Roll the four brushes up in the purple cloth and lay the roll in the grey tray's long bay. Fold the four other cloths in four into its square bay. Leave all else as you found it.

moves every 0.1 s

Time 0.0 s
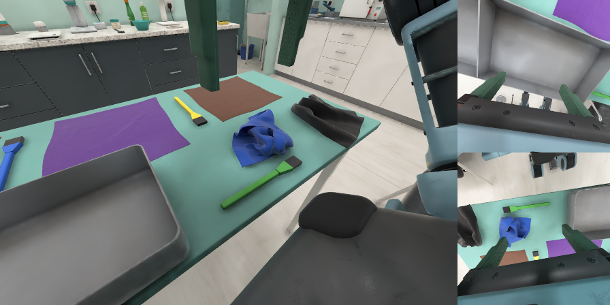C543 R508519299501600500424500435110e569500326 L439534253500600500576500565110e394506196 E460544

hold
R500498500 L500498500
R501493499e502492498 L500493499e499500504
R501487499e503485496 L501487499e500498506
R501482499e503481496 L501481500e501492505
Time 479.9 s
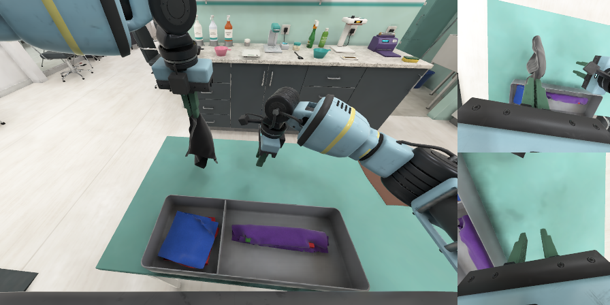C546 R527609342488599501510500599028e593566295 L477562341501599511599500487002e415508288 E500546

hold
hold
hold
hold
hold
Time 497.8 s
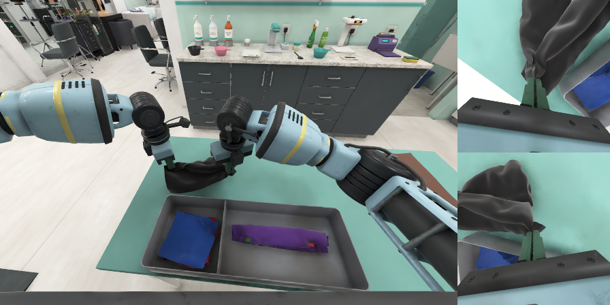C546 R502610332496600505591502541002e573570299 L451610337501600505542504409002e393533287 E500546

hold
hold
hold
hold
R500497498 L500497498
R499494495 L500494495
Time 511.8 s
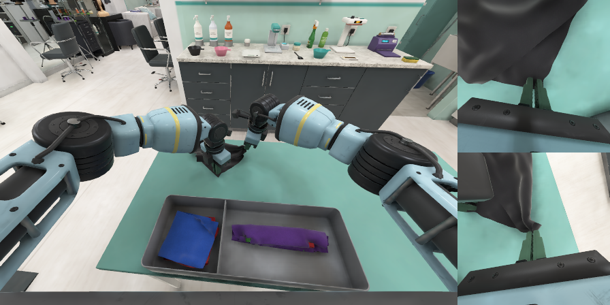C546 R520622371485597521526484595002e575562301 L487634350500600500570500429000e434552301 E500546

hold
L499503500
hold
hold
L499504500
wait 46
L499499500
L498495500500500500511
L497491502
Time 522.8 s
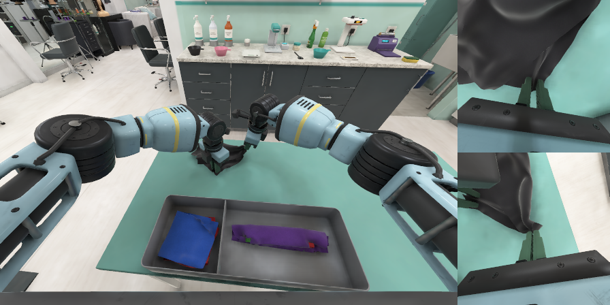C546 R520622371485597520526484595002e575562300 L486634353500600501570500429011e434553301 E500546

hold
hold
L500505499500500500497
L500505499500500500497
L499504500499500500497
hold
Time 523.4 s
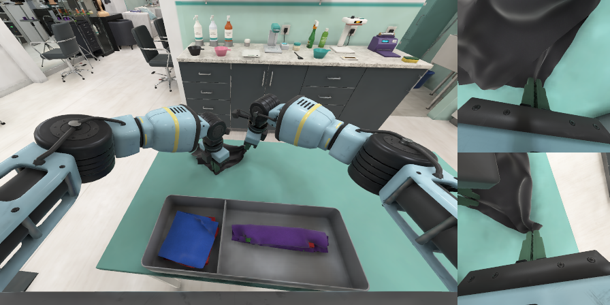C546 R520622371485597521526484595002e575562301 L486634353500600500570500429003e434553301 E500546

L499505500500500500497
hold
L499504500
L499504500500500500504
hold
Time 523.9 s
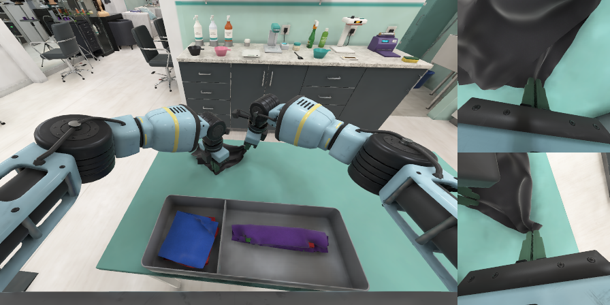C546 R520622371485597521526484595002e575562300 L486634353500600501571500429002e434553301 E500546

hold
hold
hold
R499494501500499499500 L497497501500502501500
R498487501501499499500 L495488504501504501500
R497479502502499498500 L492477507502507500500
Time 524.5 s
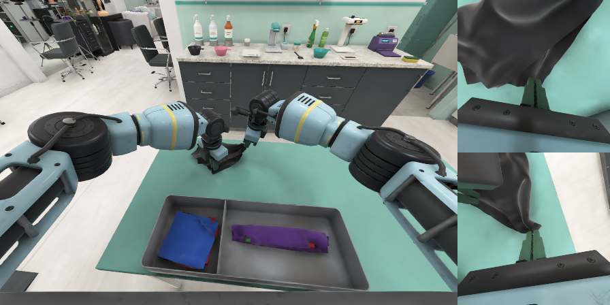C546 R519618371486597521525483595002e575560300 L484631353500600501568501426002e433552301 E500546

R497475502502498497500 L490470509503509500500
R496473502502498497500 L487468511503510500500
R496475502502498497500 L487469512504510500500e488481499
R496476504502498497500 L485471512504511501500e488481498
R495476504503498497500 L484472513505511501500e488483498
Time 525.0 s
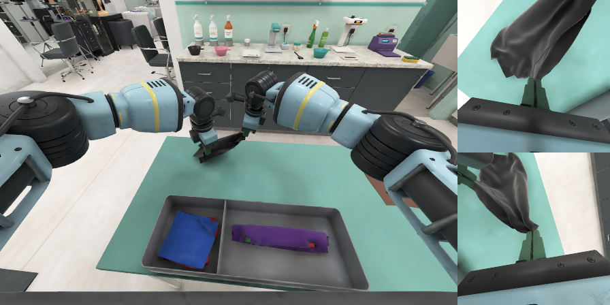C546 R517604373490596525521478595002e573553302 L477614360500600508552507415002e426543300 E500546

R495476504503498498500 L482472515505511501500
R496477504503498498500 L482473515506512501500
R496478505502499497500 L481474516506512501500
R496478505503499497500 L482474517506512501500
R495478505503498498500 L482474518506513502500
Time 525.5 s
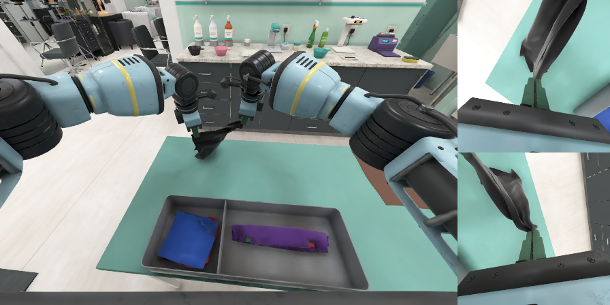C546 R515591376494595530517471594002e570546302 L467600368501598519532517407002e419536298 E500546

R497478505503498498500 L482474519507513502500
R496478505503498497500 L484474519507513502500e493487496
R496477506504498497500 L484475520507513502500
R496478506504499497500 L484475522508513503500
R496478506504499497500 L484477523508513504500
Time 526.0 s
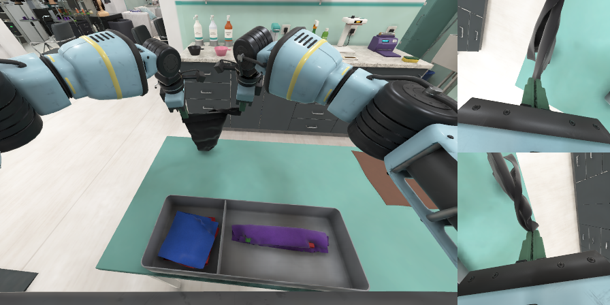C546 R512579379497593536512465593002e565539302 L458586379502595531507531405002e416531297 E500546

R497480506504499498500 L486479521507511504500
R498483505504499498500 L488482519506510503500
R499488504503499498500 L491487515505508503500
R500491503 L492492510504505503500
R502495502501500499500 L494496506
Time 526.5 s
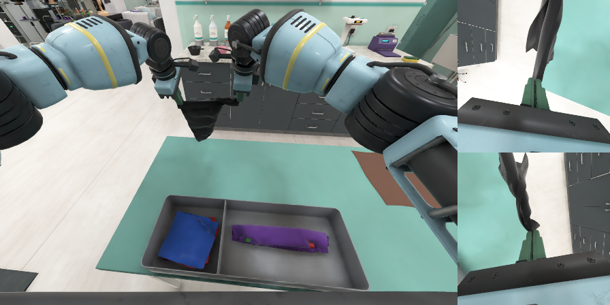C546 R510572381498591540510460591002e561535302 L454578387503592539491539408002e416529297 E500546

L496499502501500501500
hold
hold
hold
hold
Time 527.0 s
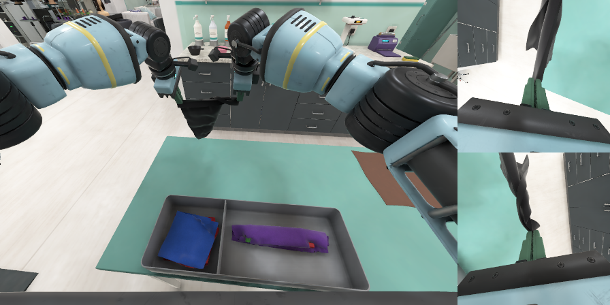C546 R510572381498591541509459591002e561534302 L454578387504592539491540409002e416529296 E500546

hold
hold
hold
hold
hold
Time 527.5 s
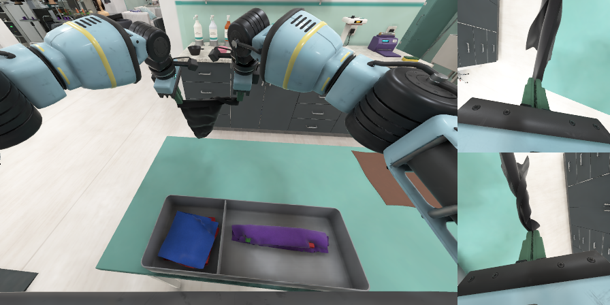C546 R510572381498591541509459591002e561534302 L454578387504592539491540409002e416529296 E500546

hold
hold
hold
hold
hold
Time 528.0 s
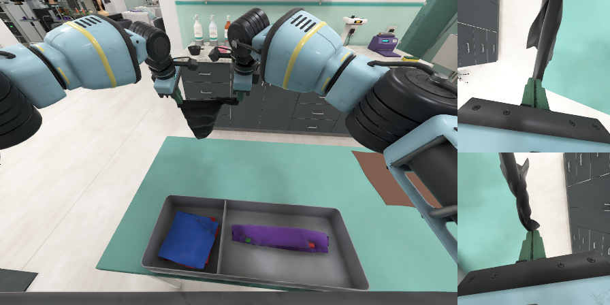C546 R510572381498591541509459591002e561534302 L454578387504592539491540409002e416529296 E500546

hold
hold
hold
hold
hold
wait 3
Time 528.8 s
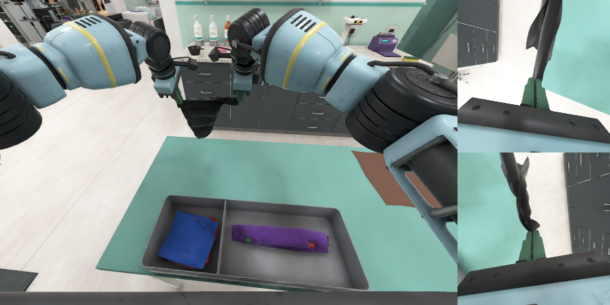C546 R510572381498591541509459591002e561534302 L454578387504592539491540409002e416529296 E500546

hold
hold
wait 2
R502500500500504501500 L498502500
R500499500499509503500 L499501499
R497498500499513505500 L501501498499499500500
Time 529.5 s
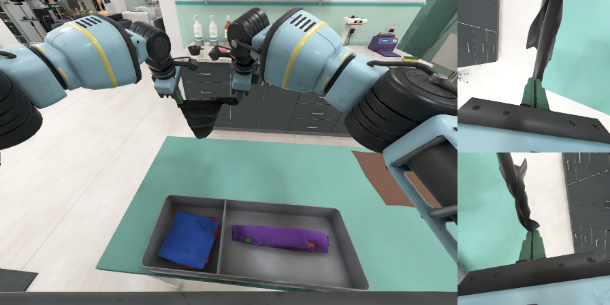C546 R510571381498591541515460590002e560534302 L454578387503592539491540409002e416529297 E500546

R495497499498515506500 L502500498
R495497499498516506500 L504500498498499500500
R495497499499517507500 L505500498
R495498499499517507500 L505500498
R496498499499516507500 L504500498
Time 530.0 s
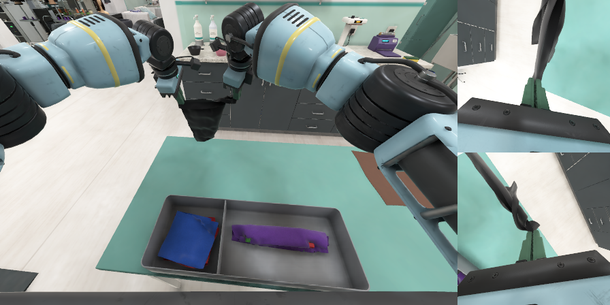C546 R508570381499592538546466582002e556533301 L455578386503593538492538408002e418529297 E500546

R495497499499516507500 L503500498499500500500
R496497499499516507500 L502500498
R497498499499516507500 L502500499
R498498499498516507500 L502500499
R498498499498516507500 L503500499
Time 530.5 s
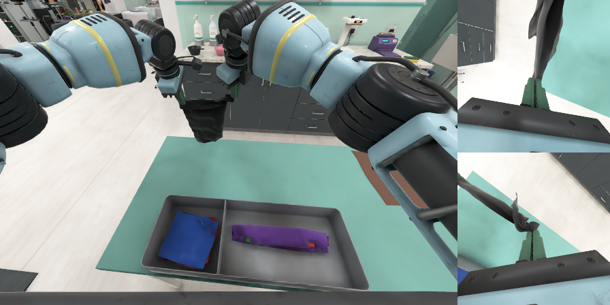C546 R506569380499593536572476565002e553533301 L457578385503593537492537407002e418529297 E500546

R497498499499516507500 L502500499
R498498500499516507500 L502500498499500500500
R498498500499516507500 L502500498
R498498499499516506500 L502500499
R499499499499516506500 L501500499
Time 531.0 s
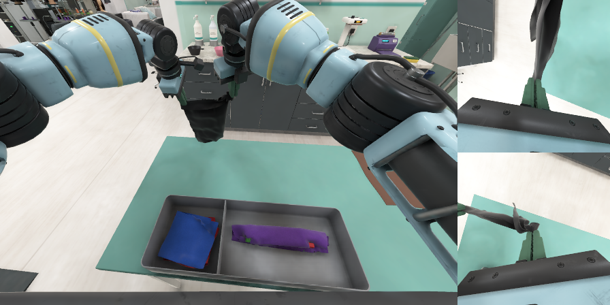C546 R504567380498594535591487540002e551532300 L458578384503593536492536407002e419529297 E500546

R499499499499516507500 L501500499
R499499499499516507500 L501500499
R499499500499516507500
R499499500499516507500 L501499500
R499499500499516506500
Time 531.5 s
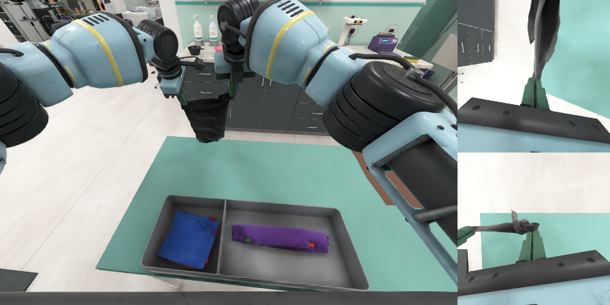C546 R504567379496594534599500511002e550532300 L458577384503593536492536407002e419529297 E500546

R499500500499516506500
R499500500500517506500
R500500500500517506500
R501500500499516506500
R500500500499516506500
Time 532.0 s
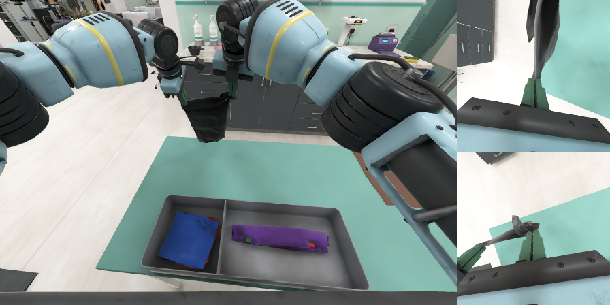C546 R504567379497594534597511480002e550532300 L459577384503593536492536407002e419529297 E500546

R500500500499516506500
R500500500500517506500
R500500500500517507500
R500500500499516507500
R500500500499516506500
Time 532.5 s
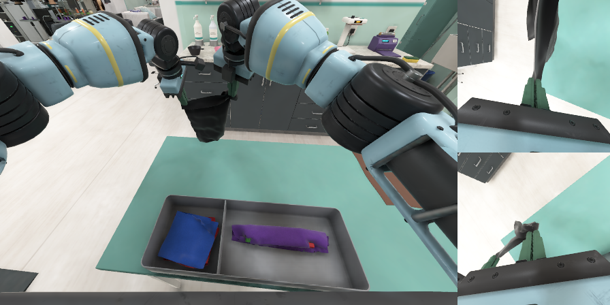C546 R504567379496594534585521452002e550533300 L459577384503593536492536407002e419529297 E500546

R500500500499516506500
R500500500499516506500
R501500500499517506500
R500500500500517506500
R500500500500516506500
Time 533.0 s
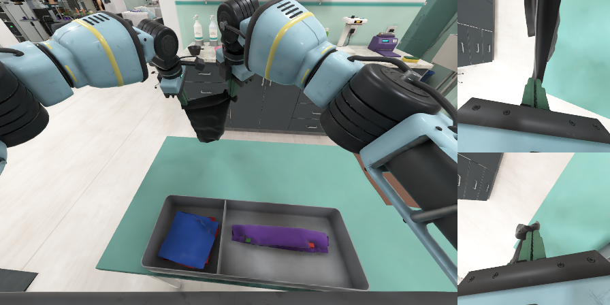C546 R504567379496594534563529428002e550533300 L459577384503593536492536407002e419529297 E500546

R501501500499516506500 L499501500
R501502500499517506500 L499501500499500501500
R501502500499517506500 L498500500
R502502500500516506500 L498500500
R503503500500516506500
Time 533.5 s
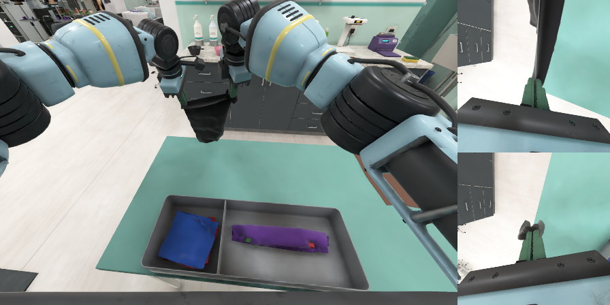C546 R504568379496594535535534413002e551534301 L458577384503594535492535407002e420529297 E500546

R503503500499516506500 L497500500
R503502500499515505500
R503502500499514504500 L497500501
R503502500500510503500 L497500501
R503501500500507502500
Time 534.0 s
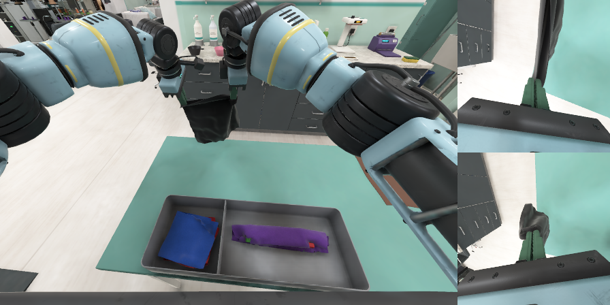C546 R504569379496594535509535407002e553535301 L458577384503594535492535407002e419529297 E500546

R503500501500504501500
hold
R502500500 L497501500
hold
hold
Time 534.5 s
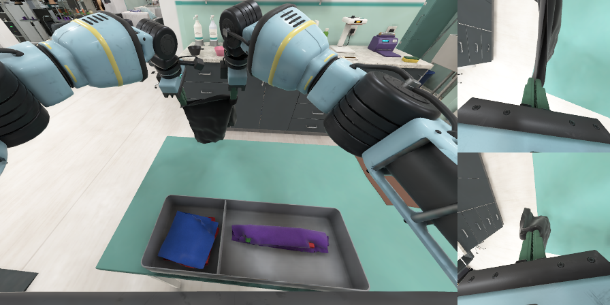C546 R504569379495594535505535406002e553536301 L458577384503594535492535407002e419529297 E500546

hold
hold
hold
hold
hold
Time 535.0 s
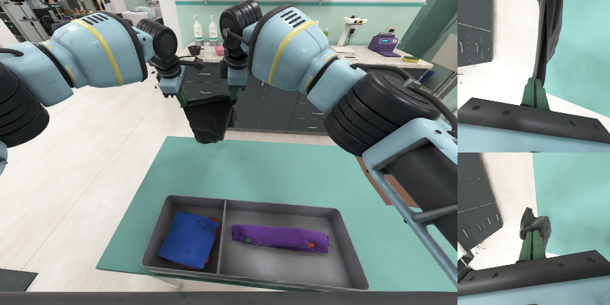C546 R504569379495594535505535406002e553536301 L458577384503594535492535407002e419529297 E500546

hold
hold
hold
hold
hold
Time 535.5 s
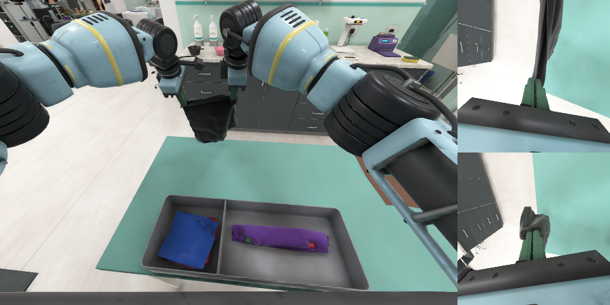C546 R504569379495594535505535406002e553536301 L458577384503594535492535407002e419529297 E500546

hold
hold
hold
hold
hold
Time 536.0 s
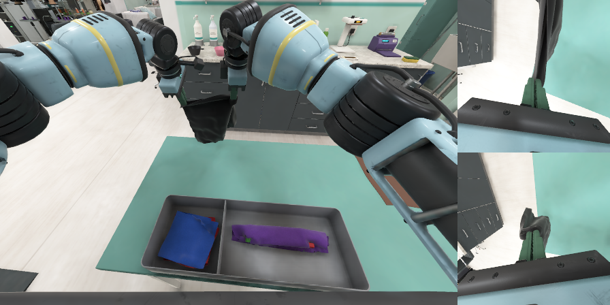C546 R504569379495594535505535406002e553536301 L458577384503594535492535407002e419529297 E500546

hold
hold
hold
hold
hold
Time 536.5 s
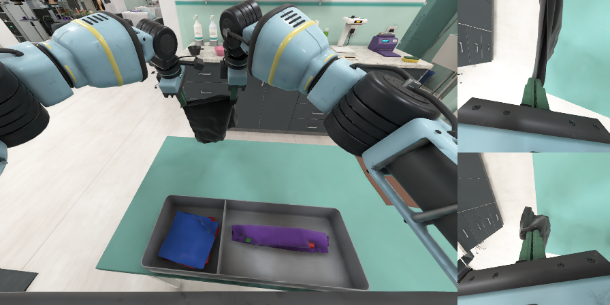C546 R504569379495594535505535406002e553536301 L458577384503594535492535407002e419529297 E500546

hold
hold
hold
hold
hold
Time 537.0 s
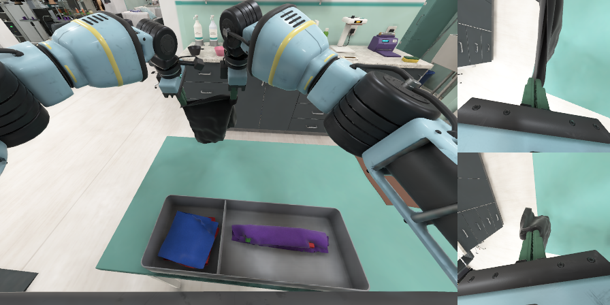C546 R504569379495594535505535406002e553536301 L458577384503594535492535407002e419529297 E500546

hold
hold
hold
hold
hold
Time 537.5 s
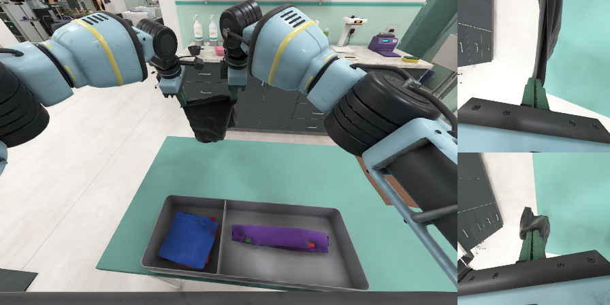C546 R504569379495594535505535406002e553536301 L458577384503594535492535407002e419529297 E500546

hold
hold
hold
hold
R504505503 L503503503501500500500
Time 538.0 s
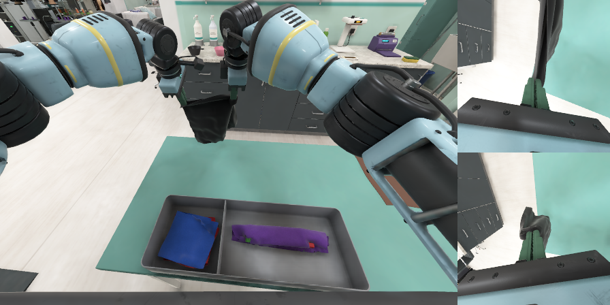C546 R504569379495594535505535406002e553536301 L458577384503594535492535407002e419529297 E500546

R506512505501500498500 L508508505
R506520503 L508516503500501501500e508504502
R504525499500500498500 L506521498
R501526492 L502523492499500500500
R498526486498500500500 L498525486498500500500
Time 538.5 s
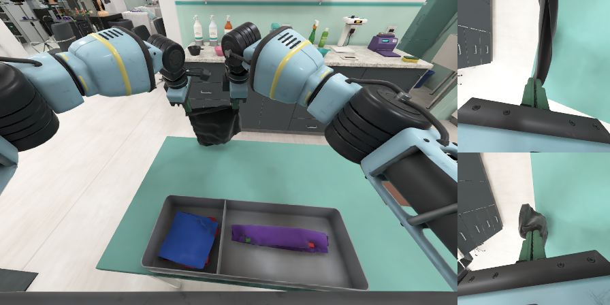C546 R506580379497594535505535407002e557542302 L461586384503594535491535407002e420532298 E500546

R496523482497499500500 L496523482497500500500
R495521480496499500500 L494521480496500501500
R493520478495500500500 L493518479495500501500
R492520478494500501500 L492517479494500501500
R492520478495500501500 L491517479495500500500e486500496
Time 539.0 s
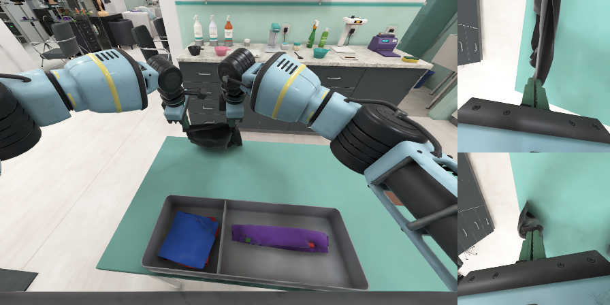C546 R503592368497596528506528404002e562549303 L458597373502596528491528405002e411535296 E500546

R493520478495500500500 L492518479495500500500e486500495
R493520478495500500500 L493517479495500501500e487503495
R492520478495500500500 L493518479495500501500
R493520478496500500500 L492518479496500501500
R493520478496500501500 L492518479496500500500
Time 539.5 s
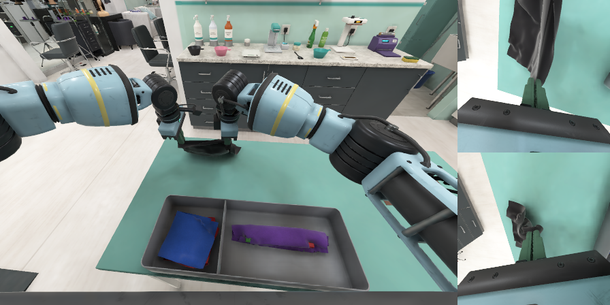C546 R499602356496598520506521402002e564556302 L454606362501598520491520403002e404537293 E500546

R493521479496500501500 L493518479495500500500
R493521479495500500500 L494518480495500500500
R494521480495500500500 L493518481496500501500
R493521480496499501500 L493519481496500501500
R494522480496500501500 L493519481495500500500
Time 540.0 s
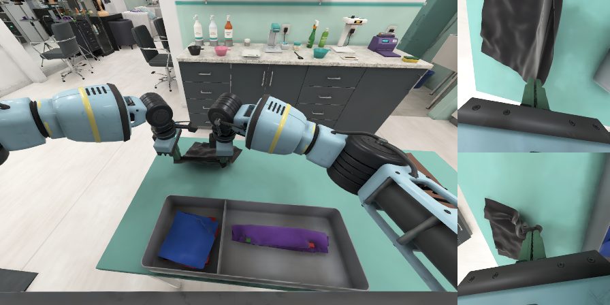C546 R496613345495599513506513401002e565563301 L451616351501599513491513401002e398541291 E500546

R494522480495500500500 L493519482495501500500e494505497
R494522481495500500500 L493520482495500501500
R494522481495500501500 L494519483496500501500
R495521483496500501500 L495519484495500501500
R496518486496500500500 L496516486496500500500
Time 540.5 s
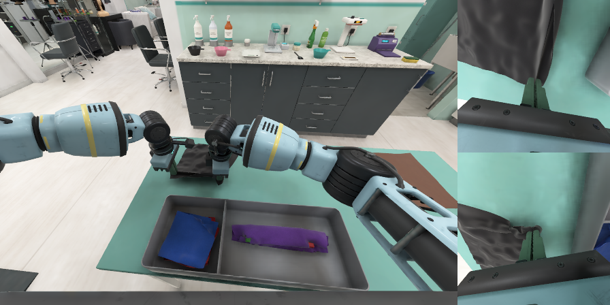C546 R493625335494600505506505400002e565571299 L448627342500600504490504401002e395545289 E500546

R497514489496499500500 L497513489497500500500
R498510492497499500500 L498509492497500500500
L499505496
R500502498
hold
